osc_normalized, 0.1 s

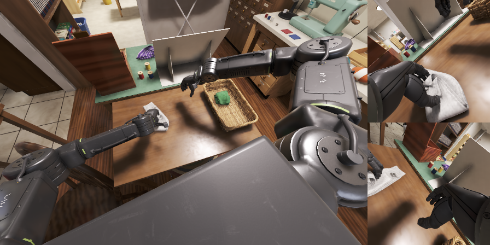R 538 -247 117, -3 10 -99, 96 29 0, 43, tips 12 11 105, 18 67 105, 3 67 105, -10 68 102, -23 70 92. L 496 -52 32, 11 -14 -98, -95 28 -14, 48, tips 13 -9 104, 18 -70 105, 3 -70 105, -10 -68 102, -23 -70 92. Base. Head -25 59. Camera 115 -30 607, 46 -21 -86, -42 -91 0

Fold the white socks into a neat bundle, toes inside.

[0.000, 0.000, 0.000, 0.000, 0.000, 0.000, -0.08, 0.000, 0.000, 0.000, 0.000, 0.000, 0.000, 0.000, 0.000, 0.000, 0.000, 0.000, 0.000, 0.000, 0.000, 0.000, 0.066, -0.007, 0.008, 0.000, 0.000, 0.000, -0.23, 0.000, 0.000, 0.000, 0.000, 0.000, 0.000, 0.000, 0.000, 0.000, 0.000, 0.000, 0.000, 0.000, 0.000, 0.000, 0.000, 0.000, 0.000, 0.000, 0.000]
